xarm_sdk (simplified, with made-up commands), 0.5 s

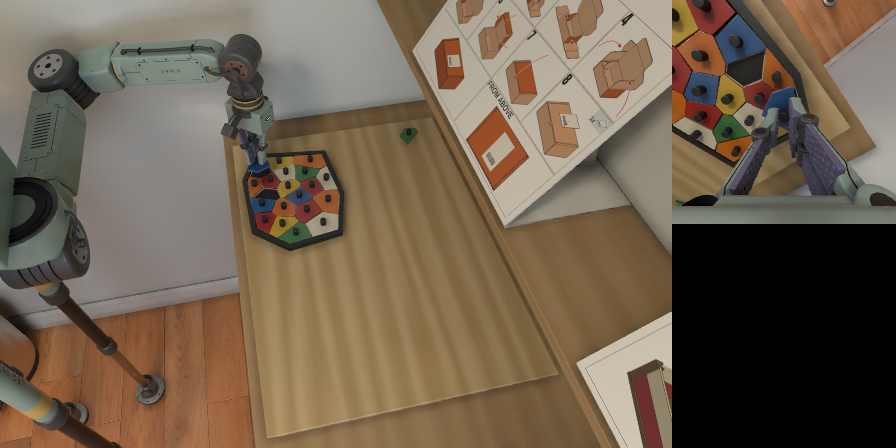R 618 227 78, 0 0 -100, -69 72 0, 11. Base. Camera 542 -578 859, 19 58 -80, 95 -31 0
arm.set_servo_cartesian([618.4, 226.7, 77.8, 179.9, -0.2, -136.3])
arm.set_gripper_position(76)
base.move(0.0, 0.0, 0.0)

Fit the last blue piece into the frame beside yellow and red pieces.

arm.set_servo_cartesian([619.2, 240.4, 54.2, 179.7, 0.1, -136.2])
arm.set_gripper_position(55)
base.move(0.0, 0.1, 0.0)
